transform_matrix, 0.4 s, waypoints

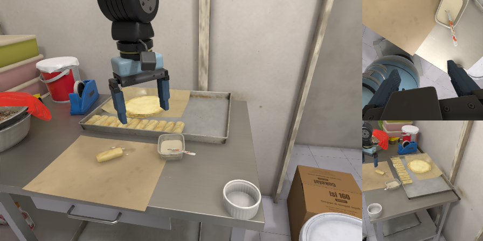R 359 -370 247, 0 0 -100, 0 -100 0, 94. Camera -57 -202 471, 73 -47 -50, -56 -83 -4
matrix: 1.000 0.000 0.000 0.359 0.000 -1.000 0.000 -0.370 0.000 0.000 -1.000 0.247; gripper: 0.094

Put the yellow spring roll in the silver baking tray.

matrix: 0.999 -0.034 -0.001 0.362 -0.034 -0.999 0.001 -0.369 -0.001 -0.001 -1.000 0.245; gripper: 0.058
